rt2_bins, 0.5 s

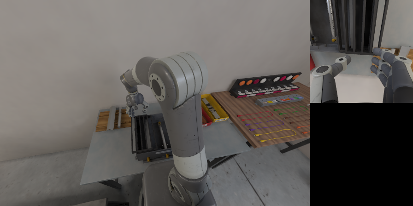R 522 177 194, -1 -5 -100, 1 100 -5, 60, tips 0 -43 175, 30 41 178, 0 41 178, -30 41 178. Base. Camera 19 142 788, 68 -12 -72, -18 -98 0

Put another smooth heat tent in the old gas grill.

0 170 215 120 136 127 129 154 128 128 128 128 128 128 128 128 128 128 128 128 128 128 128
